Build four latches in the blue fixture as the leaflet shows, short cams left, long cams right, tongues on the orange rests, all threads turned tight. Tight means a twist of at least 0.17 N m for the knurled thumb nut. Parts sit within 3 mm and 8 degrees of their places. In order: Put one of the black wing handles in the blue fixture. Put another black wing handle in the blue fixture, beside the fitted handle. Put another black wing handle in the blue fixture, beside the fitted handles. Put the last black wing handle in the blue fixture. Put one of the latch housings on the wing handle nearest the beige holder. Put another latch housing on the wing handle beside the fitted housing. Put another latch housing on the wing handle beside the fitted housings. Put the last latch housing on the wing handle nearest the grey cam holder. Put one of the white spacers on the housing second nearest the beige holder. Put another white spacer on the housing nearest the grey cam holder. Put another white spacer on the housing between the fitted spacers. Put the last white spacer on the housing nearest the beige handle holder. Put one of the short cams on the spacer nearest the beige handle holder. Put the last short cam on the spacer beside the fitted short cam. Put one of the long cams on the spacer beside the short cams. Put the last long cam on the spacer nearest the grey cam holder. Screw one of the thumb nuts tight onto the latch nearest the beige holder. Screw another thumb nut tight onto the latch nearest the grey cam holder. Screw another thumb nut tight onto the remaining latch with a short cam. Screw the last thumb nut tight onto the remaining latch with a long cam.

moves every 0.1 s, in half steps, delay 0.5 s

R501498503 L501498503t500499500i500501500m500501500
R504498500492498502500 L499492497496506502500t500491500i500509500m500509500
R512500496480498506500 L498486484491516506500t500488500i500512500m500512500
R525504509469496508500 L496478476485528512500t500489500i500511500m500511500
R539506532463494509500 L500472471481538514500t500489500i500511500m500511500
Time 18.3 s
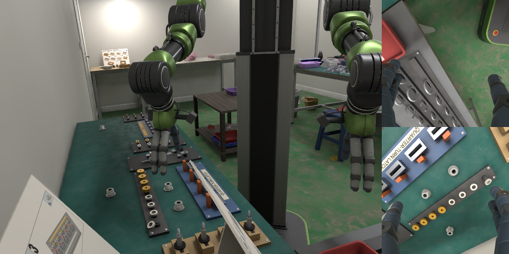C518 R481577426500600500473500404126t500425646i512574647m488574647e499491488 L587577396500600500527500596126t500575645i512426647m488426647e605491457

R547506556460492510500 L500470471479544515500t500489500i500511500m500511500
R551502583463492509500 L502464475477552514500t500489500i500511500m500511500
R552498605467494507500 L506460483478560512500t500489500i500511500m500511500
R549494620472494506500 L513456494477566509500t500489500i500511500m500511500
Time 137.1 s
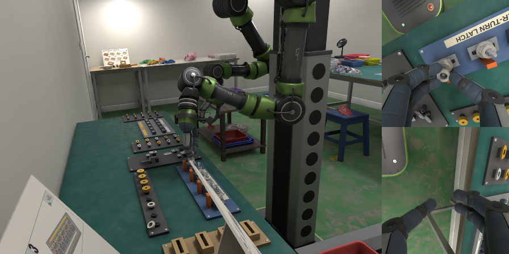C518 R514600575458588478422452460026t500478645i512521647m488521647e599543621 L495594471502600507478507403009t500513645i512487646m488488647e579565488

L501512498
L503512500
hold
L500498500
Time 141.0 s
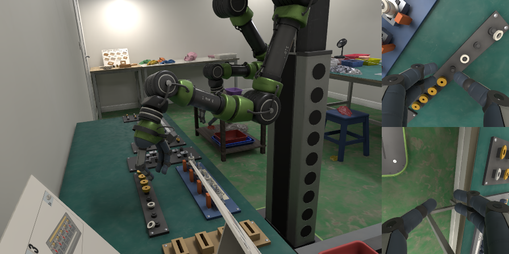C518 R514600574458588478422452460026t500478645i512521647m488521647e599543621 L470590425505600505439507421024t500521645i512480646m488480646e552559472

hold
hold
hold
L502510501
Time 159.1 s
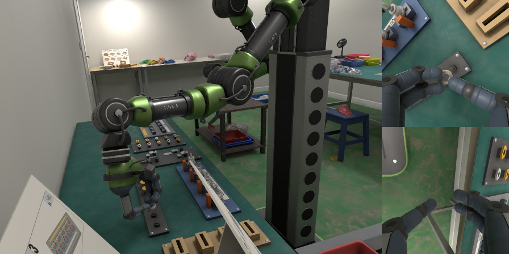C518 R514600574458588478422452460026t500478645i512521647m488521647e599543622 L471594398539589524464538415006t500513629i512488632m488492630e527537449

L616510557470418515500
L609540554469422510500
L598564549471430507500
L576582538476444503500
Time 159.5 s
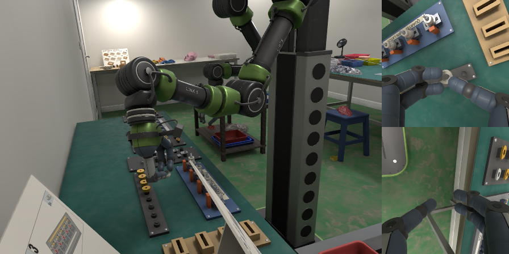C518 R514600574458588478422452460026t500478645i512521647m488521647e599543621 L482576404522594524484528405006t500512630i512488631m488492630e538548455

L557588527483460500500
L531576515488476499500t500497498m500500501
L516558509
L505532503
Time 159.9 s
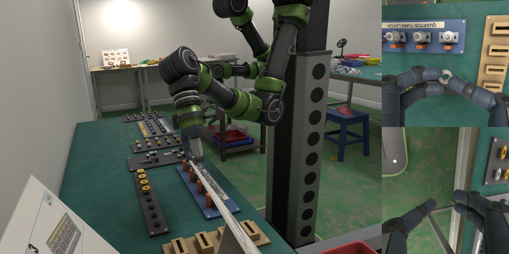C518 R514600574458588478422452460026t500478645i512521647m488521647e599543621 L501576413503599513527511404006t500512630i512487631m488492630e556559468

hold
hold
hold
hold
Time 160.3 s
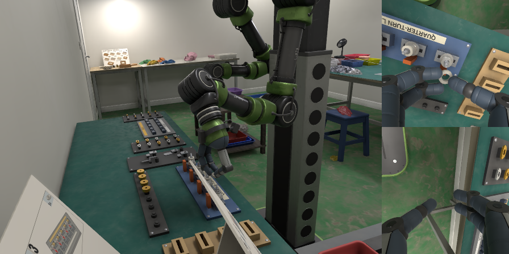C518 R514600575458588478422452460026t500478645i512521647m488521647e599543621 L511590418500600501552501414006t500512630i512487631m488492630e569564478

hold
L500500500
hold
hold
L500498500
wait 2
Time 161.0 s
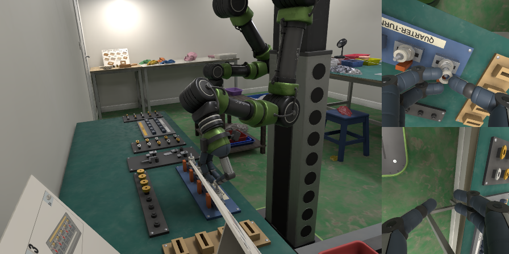C518 R514600574458588478422452460026t500478645i512521647m488521647e599543621 L512594418500600500553500415006t500513630i512488631m488491631e571564479

L500500500500500497500
L500502500497500490500
L498502499495500487500
L499504502495500487500
L500504500495500489500
L500508500497500493500
L500510500
L500512500
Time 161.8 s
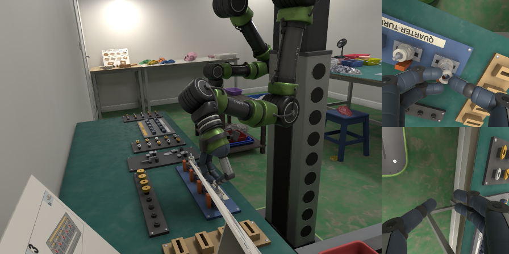C518 R514600574458588478422452460026t500478645i512521647m488521647e599543621 L512594418503600499553498415006t500513630i512488631m488491631e569564479

L502510501
L502512501
L502512501
L502512501
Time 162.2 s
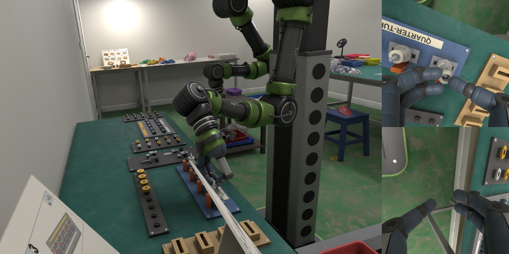C518 R514600574458588478422452460026t500478645i512521647m488521647e599543621 L511595418509600497553493415006t500513630i512488631m488491631e568564479

L502512501
L502510501
L500508500
hold
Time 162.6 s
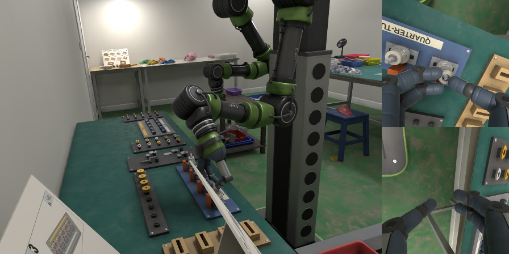C518 R514600574458588478422452460026t500478645i512521647m488521647e599543621 L511598418509600497553492415006t500513630i512488631m488491631e568564479

hold
hold
Lt500498499i500502499
Lt500500501i500501500
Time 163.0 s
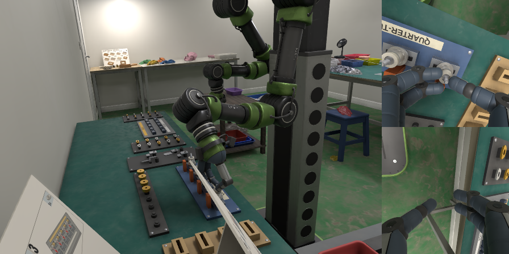C518 R514600574458588478422452460026t500478645i512521647m488521647e599543621 L511600418509600497553492415006t500513630i512488631m488491631e569564479

Lt500502500i500498500m500498500
Lt500503500i500497500m500497500
Lt500505500i500495500m500495500
Lt500509500i500492500m500489500
L502500501t500507500
hold
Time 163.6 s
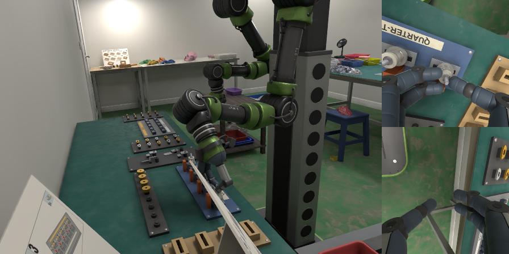C518 R514600575458588478422452460026t500478645i512521647m488521647e599543621 L511600417509600496553492415006t500513630i512488631m488491631e569564479

hold
Li500500499m500499499
L502492501
L502478501
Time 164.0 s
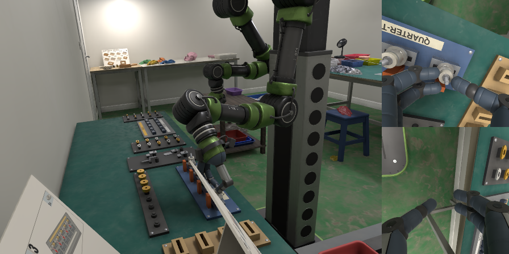C518 R514600574458588478422452460026t500478645i512521647m488521647e599543621 L511600417509600497553492415016t500518630i512483631m488486631e569564479

L502462501
L500448500
L500446500
L501454498
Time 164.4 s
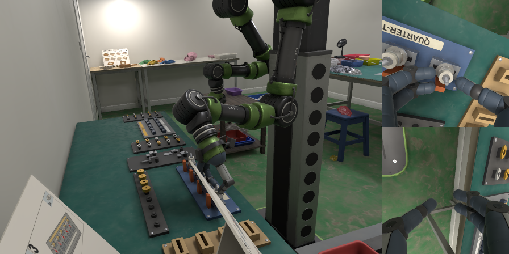C518 R514600574458588478422452460026t500478645i512521647m488521647e599543621 L511600418509600497553492415026t500522630i512479631m488479631e569564479

L503470500
hold
L502494501
hold
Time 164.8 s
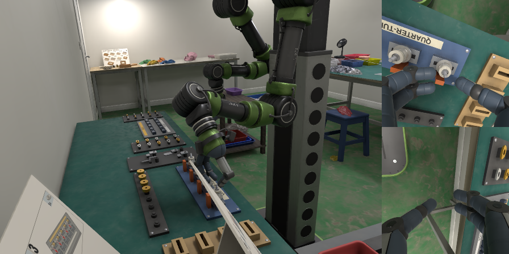C518 R514600574458588478422452460026t500478645i512521647m488521647e599543621 L511594418509600497553492415026t500522630i512479630m488479630e568564479

hold
R502496501 L502496501
R502486501e500488500 L502486501e500488500
R502472501e500472500 L502472501e500472500
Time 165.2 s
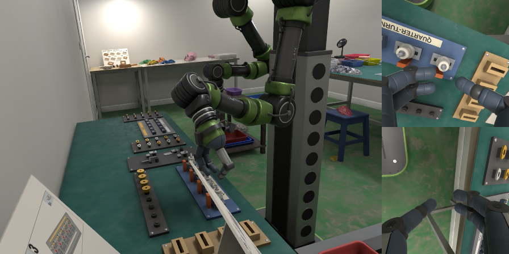C518 R514600574458588478422452460026t500478645i512521647m488521647e599543621 L512589417509600496553492415026t500522630i512479630m488479630e566563478

R500456500e500456500 L500456500e500456500
R502444501e500448500 L500442500e498448499
R502434501e500446500 L502434501e497446498
R502438501e500448500 L502436501e498446499
R502442501e500448500 L502442501e498448499
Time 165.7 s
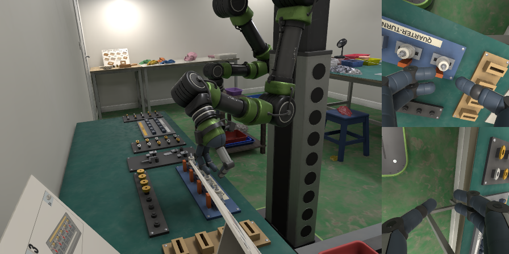C518 R514599574458588478422452460026t500478645i512521647m488521647e599543621 L512588417509600497553492415026t500522630i512479630m488479630e566563477

R500450500e500448500 L500448500e500448500
R500448500e500448500 L500446500e500446500
R500448500e500446500 L502446501e500446500
R502446501e500446500 L502446501e502446501
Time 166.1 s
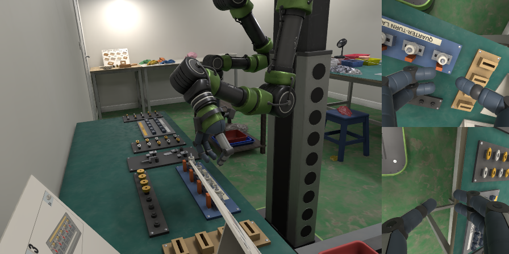C518 R514589574458588478422452460026t500478645i512521647m488521647e599535621 L512578417509600497553492415026t500522630i512479630m488479630e566555477

R502446501e500446500 L502448501e502446501
R502446501e500446500 L502446501e500446500
R502446501e500446500 L502446501e500446500
R502448501e500446500 L502448501e500446500
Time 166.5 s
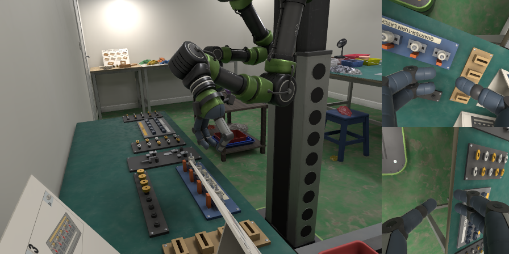C518 R514580574458588478422452460026t500478645i512521647m488521647e599526621 L511569417509600497553492415026t500522630i512479630m488479630e566546477

R502456501e500446500 L502456501e503448502
R502472501e500458500 L502470501e503460502
hold
hold
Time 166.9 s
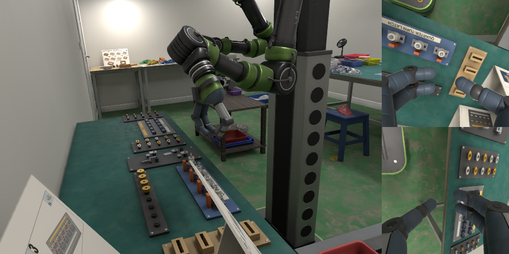C518 R514571574458588478422452460026t500478645i512521647m488521647e599517621 L511560417509600497553492415026t500522630i512479630m488479630e566537477

hold
hold
Lt500502502i500498502m500498502
Lt500512510i500488510m500488510
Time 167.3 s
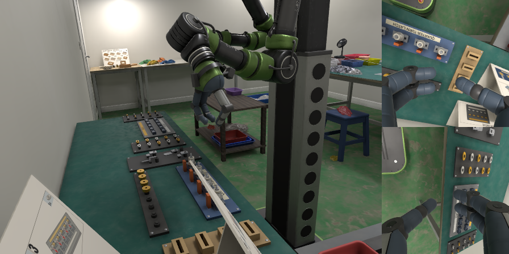C518 R514564575458588478422452460026t500478645i512521647m488521647e599508621 L511553417509600497553492415026t500522630i512479630m488479630e566528477

Lt500531517i500470517m500469517
Lt500543514i500455514m500455514
Lt500537507i500460506m500460506
hold
Lt500512498i500489498m500489498
hold
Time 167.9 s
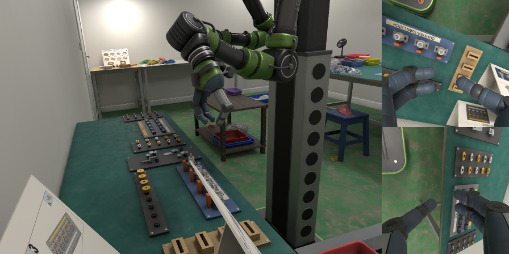C518 R514564575458588478422452460026t500478645i512521647m488521647e599507621 L512553417509600497553492415032t500525633i512476634m488476634e566527478

hold
L490508518500502500500t500493499i500508500m500508500
L477520540502504501500t500488500i500512500m500512500
L460534567500506503500t500489500i500511500m500512500
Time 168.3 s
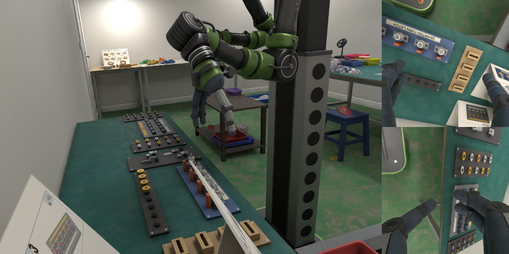C518 R514564575458588478422452460026t500478645i512521647m488521647e599507621 L512553417509600497553492415122t500570647i512430647m488430647e566527478

L448544588502508504500t500489500i500511500m500511500
L441552602502508504500t500489500i500511500m500511500
L438554606504508505500t500489500i500511500m500511500
L435554606504508505500t500489500i500511500m500511500
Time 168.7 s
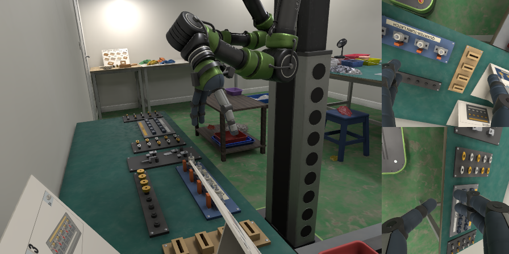C518 R514564574458588478422452460026t500478645i512521647m488521647e599507621 L511553418509600497553492415126t500574646i512428647m488428647e566527478

L437554605504508505500t500489500i500511500m500511500
L437554605504510505500t500489500i500511500m500512500
L437556605504510505500t500489500i500511500m500512500
L437556607505510503500t500489500i500512500m500512500
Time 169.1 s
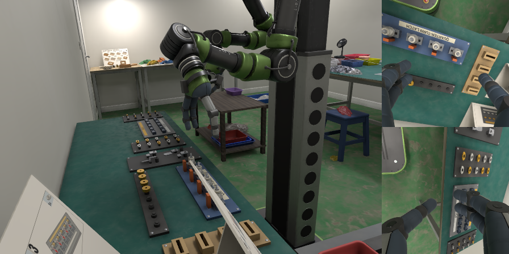C518 R514564575458588478422452460026t500478645i512521647m488521647e599507621 L503560431508600497549494413098t500558646i512443647m488444647e567528481

L435554606505508503500t500488500i500512500m500512500
L435554606504508505500t500488500i500512500m500512500
L437554605505508506500t500487500i500513500m500512500
L438554606504510505500t500497499i500503499m500502499
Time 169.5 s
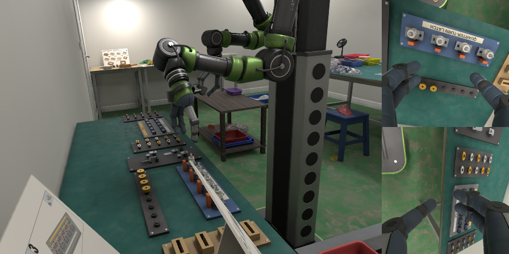C518 R514564575458588478422452460026t500478645i512521647m488521647e599507621 L492570449505600498545496411071t500545646i512456647m488457647e565527484

L438554606505510503500t500493498i500505499m500505499
L437554605505510503500t500498500i500501500m500501500
L437554605507508505500t500495499i500504499m500504499
L440552600505508506500t500494499i500505499m500505499
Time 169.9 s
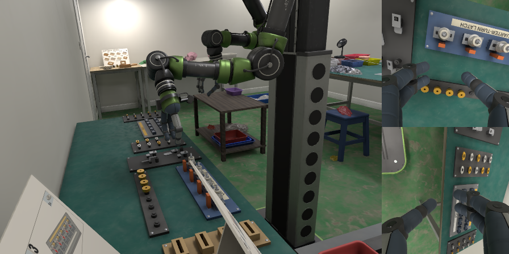C518 R514564575458588478422452460026t500478645i512521647m488521647e599507621 L479581469503600500540498408040t500529646i512472647m488473647e556525488

L445546593504508505500t500499500i500501500m500500501
L458536573t500498500i500502500m500501500
L472524551503504502500t500502501i500500501m500500501
L486512527t500498500i500501500m500502500
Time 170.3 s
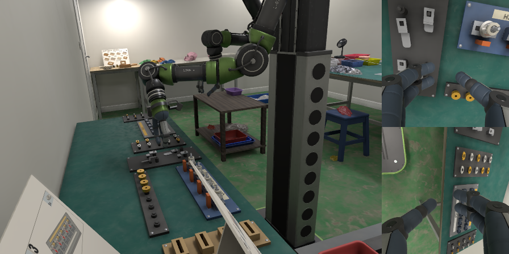C518 R514564575458588478422452460026t500478645i512521647m488521647e599507621 L470589485502600501535501406029t500523645i512477646m488477646e548522492

L495504511t500501501m500501501
R504498498
hold
Lt500501500
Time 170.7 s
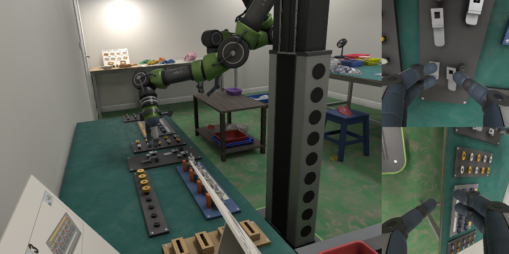C518 R514564575458588478422452460026t500478645i512521647m488521647e599507621 L460598501500600503531503405024t500520645i512479646m488479646e535516498

hold
hold
hold
hold
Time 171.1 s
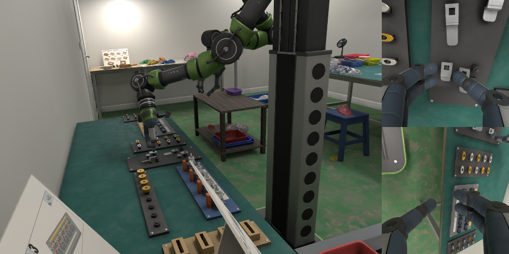C518 R514564575458588478422452460026t500478645i512521647m488521647e599507621 L457599505499600504530504405023t500520646i512480646m488480647e532513500

L504498498m500500499
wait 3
L501512498499500502500
L501524498
L501532498
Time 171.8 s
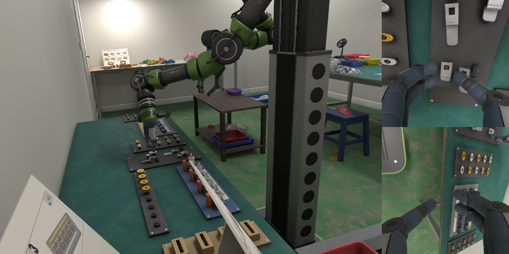C518 R514564575458588478422452460026t500478645i512521647m488521647e599507621 L458599505499600504530505405024t500521646i512480646m488481647e532513500

L500528500
L503520500
hold
hold
hold
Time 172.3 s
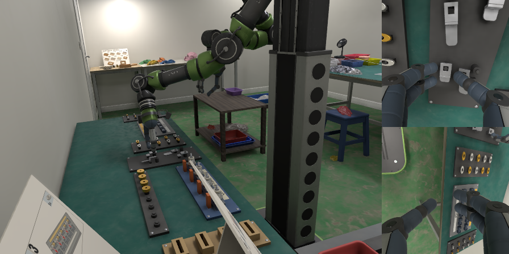C518 R514564575458588478422452460026t500478645i512521647m488521647e599507621 L458601504499600504530504405024t500521646i512480646m488480646e531513500

Lt500496500i500503500m500503500
Lt500495500i500504500m500504500
Lt500495500m500504500
Lt500495500i500504500m500504500
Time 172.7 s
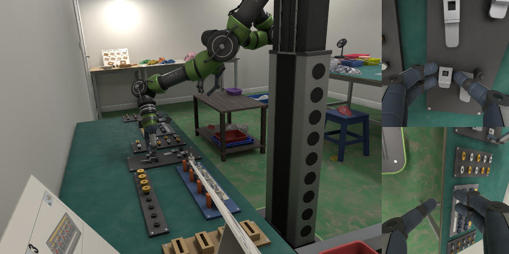C518 R514564575458588478422452460026t500478645i512521647m488521647e599507621 L457605504499600504530504405024t500521646i512480646m488480646e529511501

Lt500499500i500499500m500499500
Lt500496498i500502499m500503499
Lt500492496i500506498m500506498
Lt500489495i500509497m500509497
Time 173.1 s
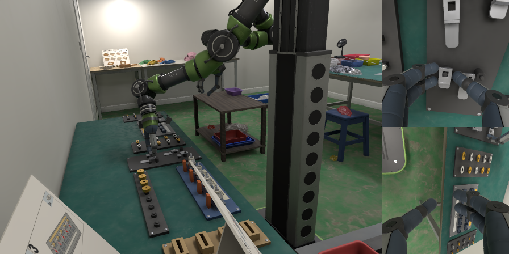C518 R514564575458588478422452460026t500478645i512521647m488521647e599507621 L457605504498600504530504405019t500518646i512482646m488482646e529511501

hold
Lt500491497
Lm500509497
hold
L503494500
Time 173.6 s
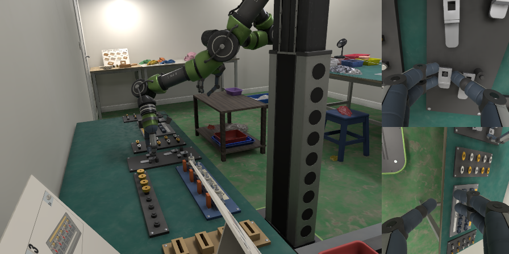C518 R514564575458588478422452460026t500478645i512521647m488521647e599507621 L457605504498600504530504405016t500516645i512483646m488483647e529511501

L501476498
L502450497
L507416490500500503500
L517392480501500506500
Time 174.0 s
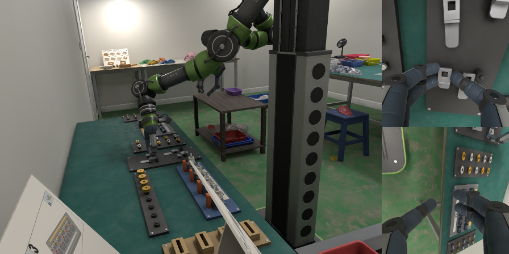C518 R514564575458588478422452460026t500478645i512521647m488521647e599507621 L457605504498600504530504405014t500515645i512483646m488484646e529511501

L527380465501500513500
L536380452502498518500
L545386439500498522500
L552396426500500522500
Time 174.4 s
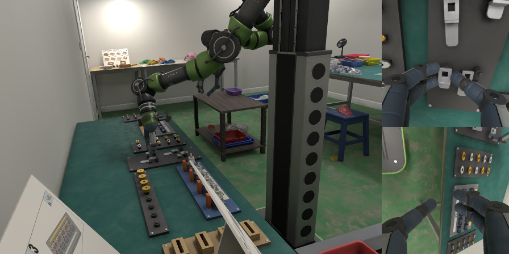C518 R514564575458588478422452460026t500478645i512521647m488521647e599507621 L457602504498600504530504405014t500515645i512484646m488484646e531513500

L557406415497500518500
L561418409496500512500
L564432401495498507500
L566444395495498504500
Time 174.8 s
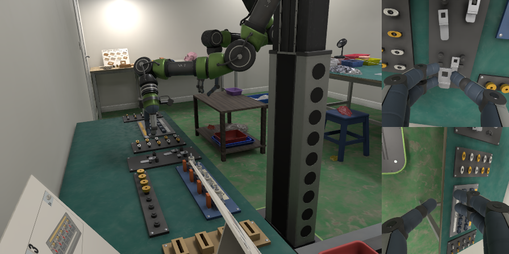C518 R514564575458588478422452460026t500478645i512521647m488521647e599507621 L460583500492600504529507405014t500515645i512484646m488484646e544520496

L570458390494498498500
L569470387495498494500
L570486386495498489500
L570498386497498483500
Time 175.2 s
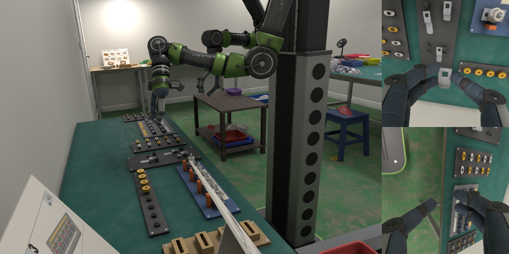C518 R514564575458588478422452460026t500478645i512521647m488521647e599507621 L469567486481598504529509405014t500515645i512484646m488484646e559526491

L570510386499498480500
L569518387503500478500
L566530388505500479500
L567540391504500483500
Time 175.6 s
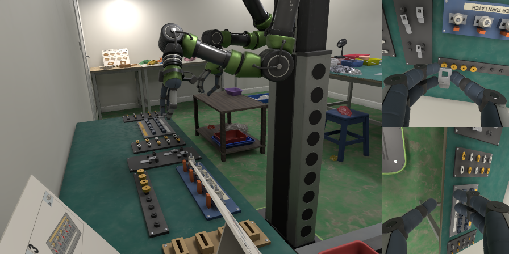C518 R514564575458588478422452460026t500478645i512521647m488521647e599507621 L480559468480598501530507405014t500515645i512484646m488484646e568528487

L563554395502498490500
L562566402
L556582410
L549594422
